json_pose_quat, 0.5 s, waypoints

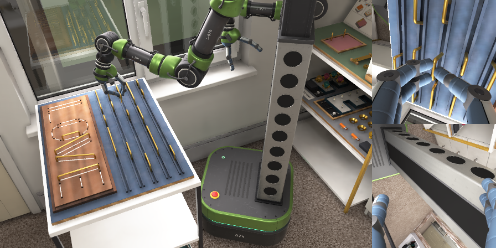R 66 -146 910, -65 27 -71, -76 -20 62, 126, tips 0 -75 146, 12 74 147, -12 74 147. L 558 152 876, -25 -19 -95, 76 57 -31, 1, tips 0 8 145, 12 -10 147, -12 -10 147. Base. Camera -48 1239 1754, 21 -72 -67, -97 -24 -5
{"right": {"position": [0.066, -0.146, 0.910], "rotation": [0.125, 0.686, -0.621, -0.358], "gripper": 0.126, "thumb": [0.000, -0.075, 0.146], "index": [0.012, 0.074, 0.147], "middle": [-0.012, 0.074, 0.147]}, "left": {"position": [0.558, 0.152, 0.876], "rotation": [0.069, -0.442, -0.883, 0.140], "gripper": 0.001, "thumb": [0.000, 0.008, 0.145], "index": [0.012, -0.010, 0.147], "middle": [-0.012, -0.010, 0.147]}, "base": [0.000, 0.000, 0.000]}

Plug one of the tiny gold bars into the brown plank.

{"right": {"position": [0.066, -0.145, 0.910]}, "left": {"position": [0.657, 0.254, 0.891], "rotation": [0.025, -0.169, -0.974, 0.152], "gripper": 0.000, "thumb": [0.000, -0.002, 0.141], "index": [0.012, -0.001, 0.143], "middle": [-0.012, -0.001, 0.143]}}
